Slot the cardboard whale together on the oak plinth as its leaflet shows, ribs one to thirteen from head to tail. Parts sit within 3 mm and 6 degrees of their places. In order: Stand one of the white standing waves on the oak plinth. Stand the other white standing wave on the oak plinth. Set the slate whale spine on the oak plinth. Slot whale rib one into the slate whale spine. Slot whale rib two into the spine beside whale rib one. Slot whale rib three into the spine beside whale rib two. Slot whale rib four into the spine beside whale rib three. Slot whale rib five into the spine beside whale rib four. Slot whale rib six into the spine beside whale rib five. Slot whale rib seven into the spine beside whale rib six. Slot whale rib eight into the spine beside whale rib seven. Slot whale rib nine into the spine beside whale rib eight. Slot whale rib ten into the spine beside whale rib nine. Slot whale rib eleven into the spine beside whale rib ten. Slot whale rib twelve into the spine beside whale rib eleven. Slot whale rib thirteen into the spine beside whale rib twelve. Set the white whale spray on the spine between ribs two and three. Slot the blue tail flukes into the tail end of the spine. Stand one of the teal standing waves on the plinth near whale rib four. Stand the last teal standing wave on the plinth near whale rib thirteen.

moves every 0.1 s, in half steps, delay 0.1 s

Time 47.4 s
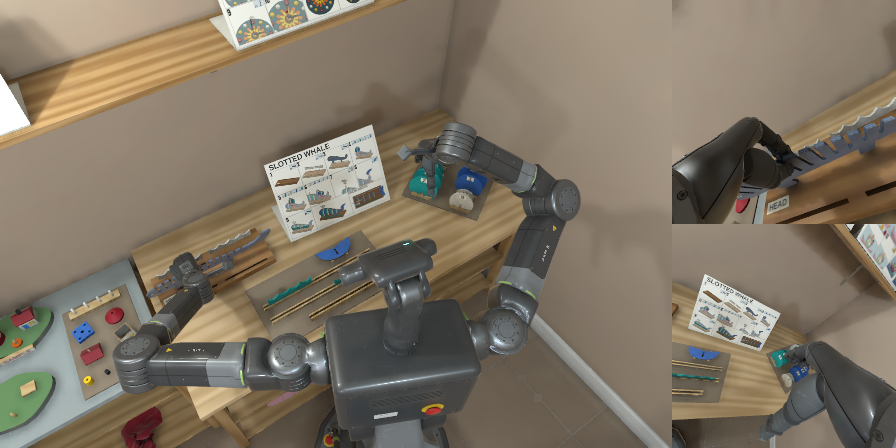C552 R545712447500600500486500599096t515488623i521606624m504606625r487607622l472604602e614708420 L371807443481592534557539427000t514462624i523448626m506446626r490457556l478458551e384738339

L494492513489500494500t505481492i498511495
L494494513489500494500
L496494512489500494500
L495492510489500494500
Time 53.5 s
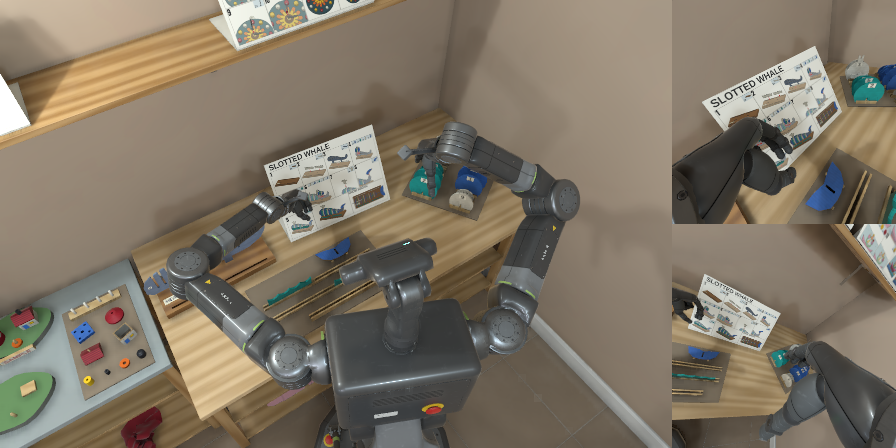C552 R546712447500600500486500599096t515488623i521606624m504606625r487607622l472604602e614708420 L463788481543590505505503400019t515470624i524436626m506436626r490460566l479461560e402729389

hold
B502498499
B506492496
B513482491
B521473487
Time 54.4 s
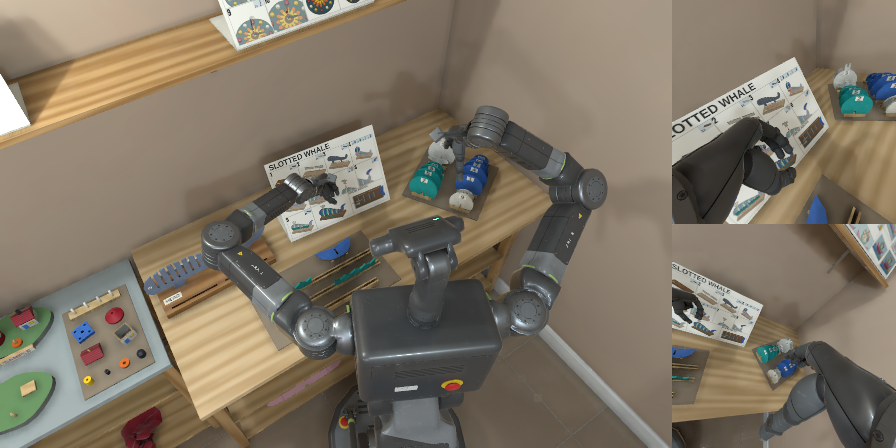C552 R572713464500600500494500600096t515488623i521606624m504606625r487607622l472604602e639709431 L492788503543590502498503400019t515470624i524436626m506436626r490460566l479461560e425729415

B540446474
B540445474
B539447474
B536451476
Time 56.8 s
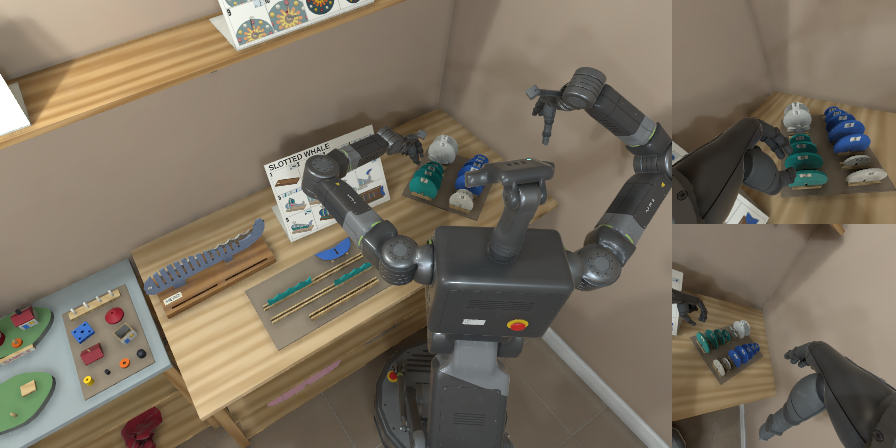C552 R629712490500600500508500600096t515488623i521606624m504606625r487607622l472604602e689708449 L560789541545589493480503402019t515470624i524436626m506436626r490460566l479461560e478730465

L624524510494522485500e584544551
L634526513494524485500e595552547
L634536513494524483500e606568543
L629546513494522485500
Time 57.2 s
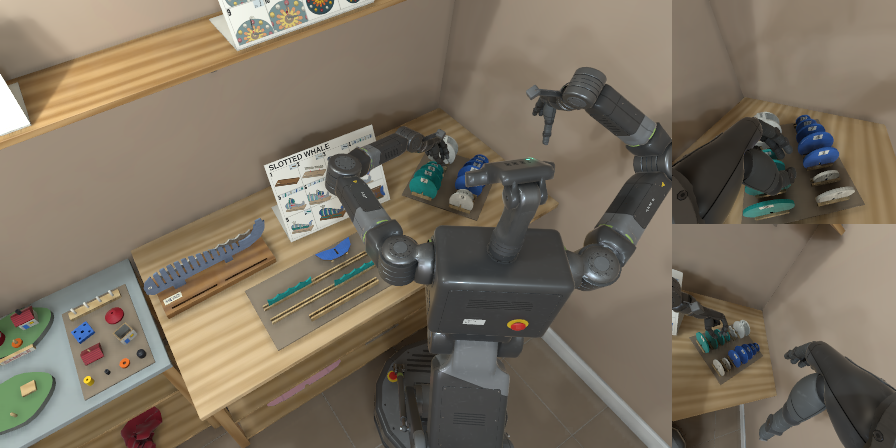C552 R629712490500600500508500600096t515488623i521606624m504606625r487607622l472604602e689708449 L588795544552583480463501407019t515470624i524436626m506436626r490460566l479461560e498742476

L604564509495518487500
L575576505496512491500
L537566501
L513540499
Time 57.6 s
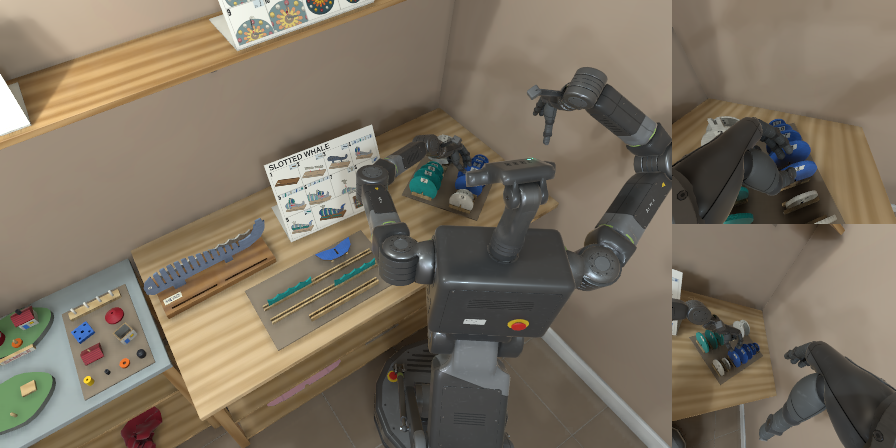C552 R629712490500600500508500600096t515488623i521606624m504606625r487607622l472604602e689708449 L605809545555579472455500411019t515470624i524436626m506436626r490460566l479461560e516757478

L498514501502500499500
hold
hold
hold
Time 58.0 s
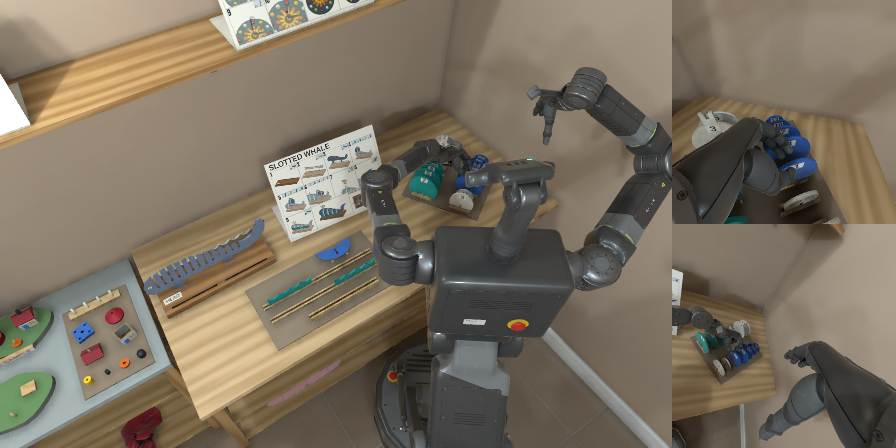C552 R629712490500600500508500600096t515488623i521606624m504606625r487607622l472604602e689708449 L605811545555579472454500411019t515470624i524436626m506436626r490460566l479461560e518759478

hold
hold
L497496497
hold
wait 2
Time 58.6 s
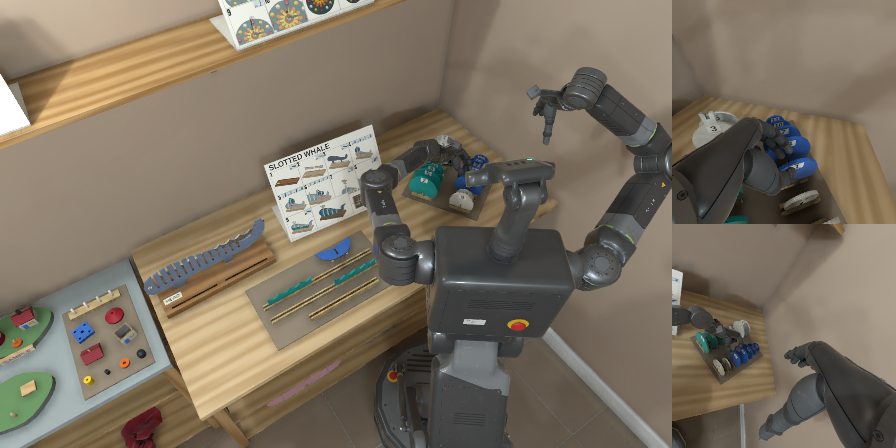C552 R629712490500600500508500600096t515488623i521606624m504606625r487607622l472604602e689708448 L604810545555579472455500411019t515470624i524436626m506436626r490460566l479461560e517758478

L500514500t500498500i500504500m500503500
L500528500498500501500t500496500i500506500m500506500
L500532500i500506500
L499520498t500496500i500507499m500506499
L499510498t500496500i500506499m500506499
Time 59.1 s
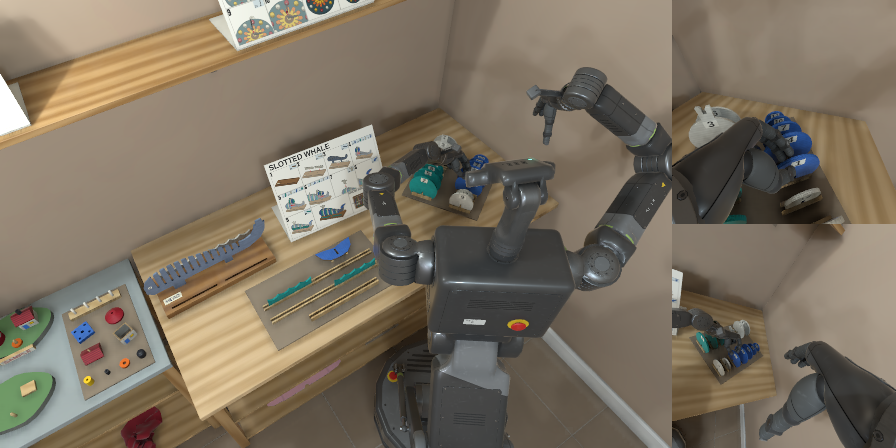C552 R629712490500600500508500600096t515488623i521606624m504606625r487607622l472604602e689708449 L604815545555579472455499411010t515467624i524442626m506441626r490460566l479461560e520762477

Lt500496500i500506500m500505500
Lt500496500m500504500
Lt500498499i499500499m500500499
Lt500493497i498502498m500502498r500500499l500500499
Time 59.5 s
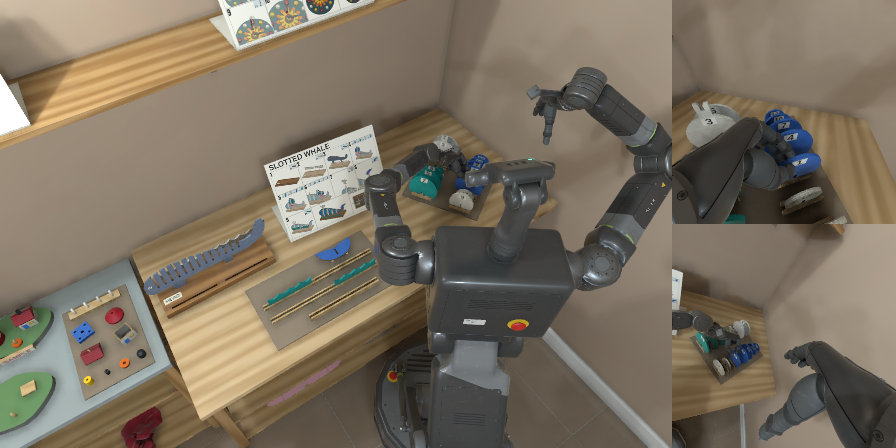C552 R629712490500600500508500600096t515488623i521606624m504606625r487607622l472604602e689708449 L605816545555579472455500411003t515465625i525447626m506446626r490460566l479461560e520762477

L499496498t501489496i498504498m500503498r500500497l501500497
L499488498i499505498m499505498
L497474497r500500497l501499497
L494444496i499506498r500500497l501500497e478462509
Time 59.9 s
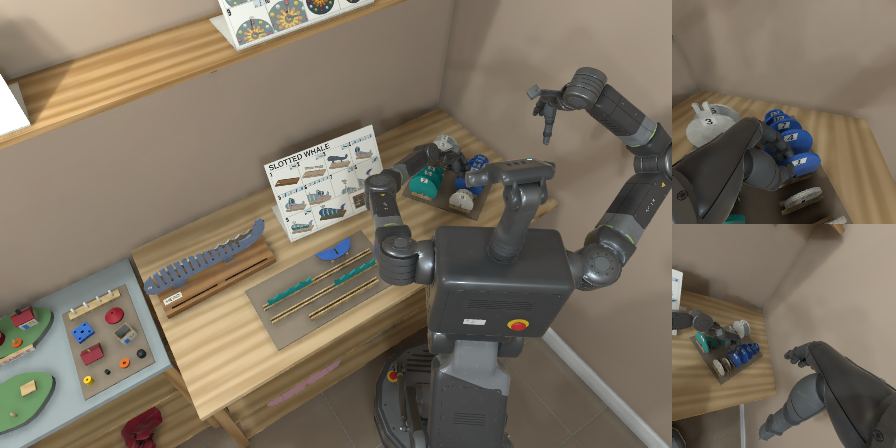C552 R629712490500600500508500600096t515488623i521606624m504606625r487607622l472604602e689708449 L605815545555579472455499411002t515463624i524446625m506446625r490460563l479461557e519761477

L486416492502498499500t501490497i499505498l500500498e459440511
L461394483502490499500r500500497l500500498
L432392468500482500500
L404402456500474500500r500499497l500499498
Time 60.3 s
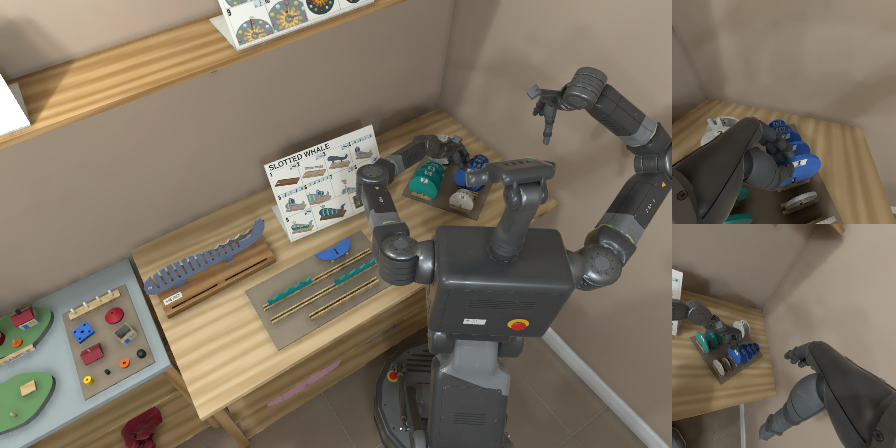C552 R629712490500600500508500600096t515488623i521606624m504606625r487607622l472604602e689708448 L600799544556579475459500409002t515463624i524447625m506446625r491460560l479460554e505746478

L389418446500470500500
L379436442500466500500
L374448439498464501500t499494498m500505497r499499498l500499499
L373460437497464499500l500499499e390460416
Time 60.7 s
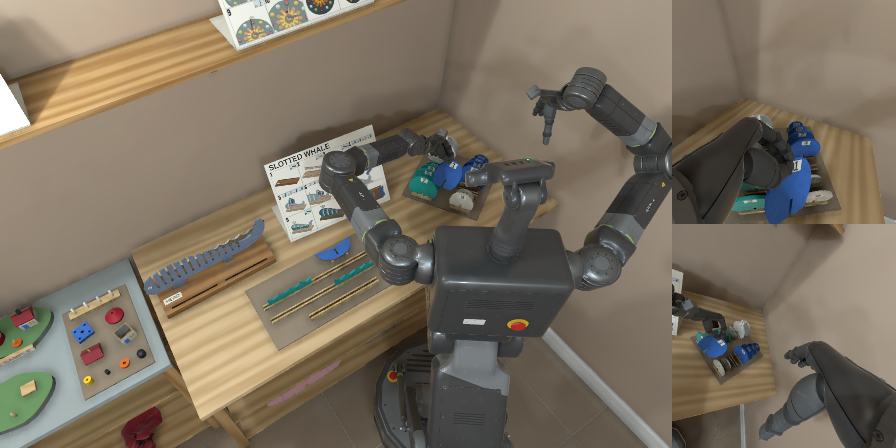C552 R629712490500600500508500600096t515488623i521606624m504606625r487607622l472604602e689708448 L578784534560579488479501402000t516460623i523449624m505447625r491459558l479460552e480729467

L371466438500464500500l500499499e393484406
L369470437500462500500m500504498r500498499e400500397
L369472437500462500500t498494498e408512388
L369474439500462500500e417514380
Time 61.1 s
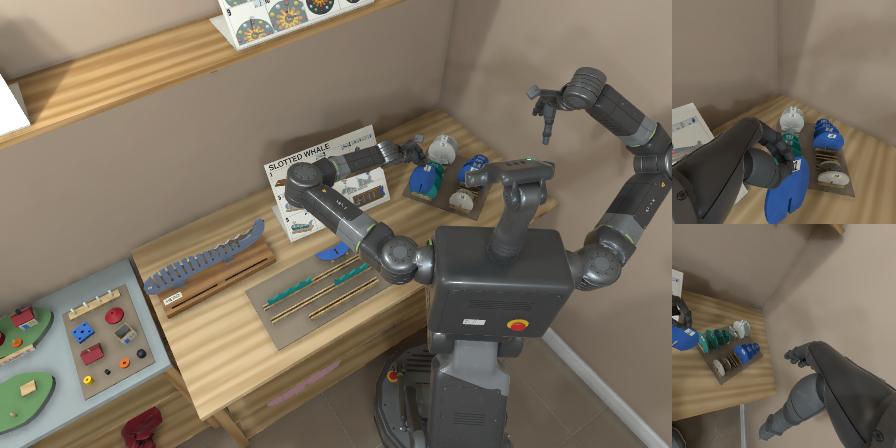C552 R629712490500600500508500600096t515488623i521606624m504606625r487607622l472604602e689708449 L556779524562579501501501400000t516460623i523449624m506447624r490458556l478458551e464727452

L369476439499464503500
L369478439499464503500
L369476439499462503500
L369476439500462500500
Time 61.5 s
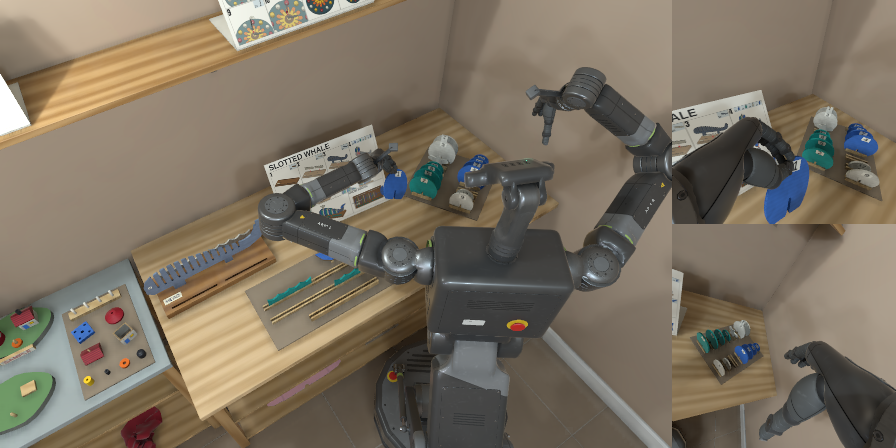C552 R628712490500600500508500600096t515488623i521606624m504606625r487607622l472604602e689709449 L527773511559579519530501405000t516460623i523450624m506447624r490457556l478458551e448733421

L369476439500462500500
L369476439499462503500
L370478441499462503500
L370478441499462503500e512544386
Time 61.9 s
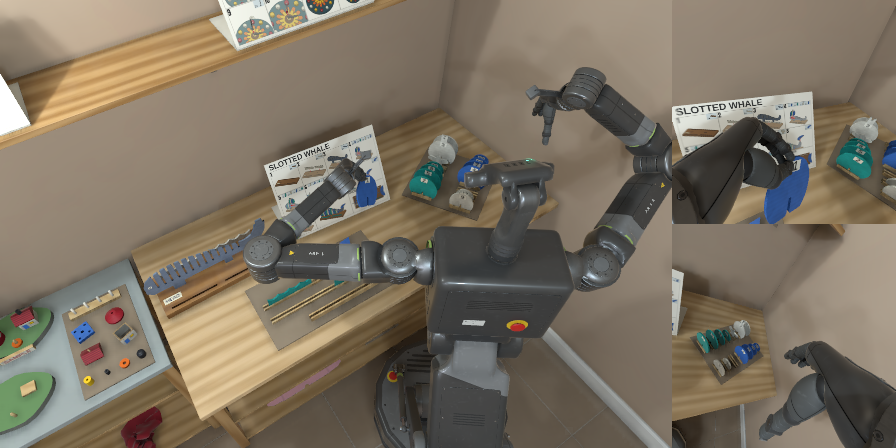C552 R628712490500600500508500600096t515488623i521606624m504606625r487607622l472604602e689709449 L501769500552578534553501416000t516460623i523450624m506447624r490457556l478458551e445741395

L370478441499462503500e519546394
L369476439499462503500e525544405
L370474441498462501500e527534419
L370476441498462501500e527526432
